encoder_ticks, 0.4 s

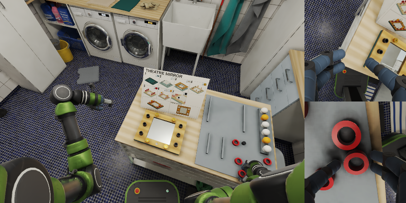R joints 74 -14 94 34 -58 118, 219 -517 25, -2 1 -100, -91 42 2, 47, tips 0 -33 145, 12 32 146, -12 32 147. L joints 21 5 114 59 -109 94, 510 250 287, 28 -19 -94, 5 -98 21, 32, tips 0 25 146, 12 -24 147, -12 -24 146. Torso joints 815. Base. Head 0 57. Camera 102 0 967, 54 0 -84, 0 -100 0
2888,1892,3120,2435,1394,3395,47,0,-33,145,12,32,146,-12,32,147,2289,2105,3350,2720,808,3115,32,0,25,146,12,-24,147,-12,-24,146,815,0,0,2048,2049,2700

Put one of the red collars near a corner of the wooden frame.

2888,1892,3120,2435,1394,3396,33,0,-25,145,12,25,147,-12,25,147,2289,2105,3350,2720,808,3115,32,0,25,146,12,-24,147,-12,-24,146,815,0,0,2048,2048,2700
